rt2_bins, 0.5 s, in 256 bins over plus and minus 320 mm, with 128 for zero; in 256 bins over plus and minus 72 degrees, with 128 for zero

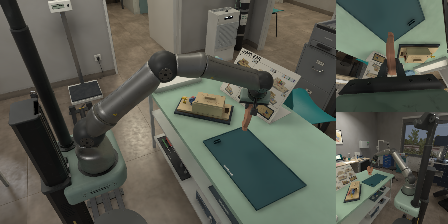R 714 -101 263, 30 39 -87, -80 60 0, 20. Base. Camera 48 -720 920, 31 71 -63, 91 -42 -2

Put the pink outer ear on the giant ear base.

0 146 181 130 128 129 121 255 128 128 128
